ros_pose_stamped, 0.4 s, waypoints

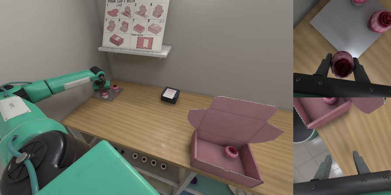R 578 -289 163, 2 15 -99, 100 2 2, 51. L 433 730 68, 14 22 -96, 82 -57 -1, 48. Base. Head 39 38. Camera 120 56 570, 60 50 -62, 63 -77 0
right_pose: {position: {x: 0.5783, y: -0.2893, z: 0.1631}, orientation: {x: -0.697, y: -0.712, z: -0.062, w: 0.046}}
right_gripper: {position: 0.0505}
left_pose: {position: {x: 0.4326, y: 0.7298, z: 0.0677}, orientation: {x: -0.877, y: -0.461, z: -0.117, w: 0.065}}
left_gripper: {position: 0.0482}
base: {forward: 0.0000, left: 0.0000, turn_left: 0.000}
head: {pan: 0.688, tilt: 0.671}

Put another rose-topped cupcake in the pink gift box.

right_pose: {position: {x: 0.5786, y: -0.2891, z: 0.1634}, orientation: {x: -0.697, y: -0.712, z: -0.062, w: 0.046}}
left_pose: {position: {x: 0.4350, y: 0.6167, z: 0.0804}, orientation: {x: -0.898, y: -0.420, z: -0.118, w: 0.056}}
left_gripper: {position: 0.0436}
base: {forward: 0.0001, left: 0.0001, turn_left: 0.000}
head: {pan: 0.686, tilt: 0.672}
